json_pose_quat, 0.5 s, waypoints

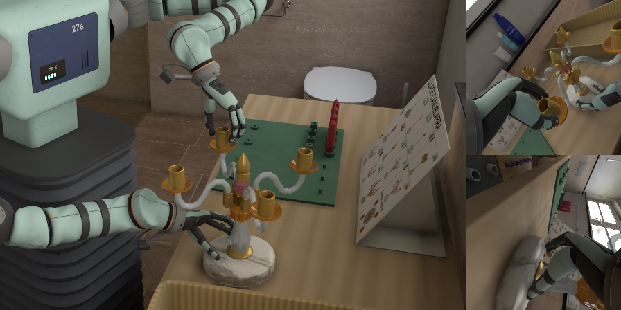R 468 36 37, 80 14 -59, -12 99 8, 79, tips 3 -6 103, 13 87 105, 3 84 106. L 404 119 246, 1 -4 -100, -100 -5 -1, 37, tips 13 -14 104, 20 -64 106, 6 -64 105. Base. Camera 1036 -834 818, -47 74 -48, 84 55 2
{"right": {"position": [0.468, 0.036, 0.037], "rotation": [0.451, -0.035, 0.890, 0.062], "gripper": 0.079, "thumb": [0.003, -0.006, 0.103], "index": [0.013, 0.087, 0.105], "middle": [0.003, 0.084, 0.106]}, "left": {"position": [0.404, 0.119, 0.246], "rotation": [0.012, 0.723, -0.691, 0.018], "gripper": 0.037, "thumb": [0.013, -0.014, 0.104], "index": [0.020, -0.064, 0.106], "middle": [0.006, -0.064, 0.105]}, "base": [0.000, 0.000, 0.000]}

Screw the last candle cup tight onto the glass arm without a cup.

{"right": {"position": [0.469, 0.034, 0.029], "rotation": [0.447, -0.035, 0.892, 0.057], "gripper": 0.063, "thumb": [0.013, -0.003, 0.105], "index": [0.018, 0.083, 0.107], "middle": [0.003, 0.085, 0.106]}, "left": {"position": [0.406, 0.119, 0.246], "rotation": [0.005, 0.849, -0.529, 0.016], "gripper": 0.011, "thumb": [0.013, -0.022, 0.104], "index": [0.020, -0.053, 0.106], "middle": [0.006, -0.054, 0.105]}, "base": [0.000, 0.000, -0.001]}
